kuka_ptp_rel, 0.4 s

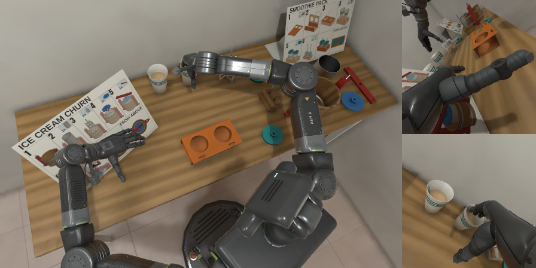R joints 120 33 -106 81 -109 71 -111, 667 -209 168, 6 -2 -100, 95 -31 6, 96, tips 15 -12 123, 21 104 125, 4 106 126, -13 106 122, -28 104 102. L joints 83 42 -64 71 118 -80 -67, 563 179 74, 0 -20 -98, 4 98 -20, 96, tips 123 -11 37, 24 -128 112, 4 -136 116, -15 -128 112, -39 -123 85. Torso joints 190. Base. Camera 179 197 949, 28 -32 -90, -63 -78 8

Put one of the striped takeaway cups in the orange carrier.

R: PTP_REL {A1 -4.50, A2 -7.37, A3 2.63, A4 -28.11, A5 7.57, A6 -3.13, A7 -19.85}
L: PTP_REL {A1 -0.01, A2 0.08, A3 0.01, A4 0.15, A5 0.00, A6 0.04, A7 0.06}
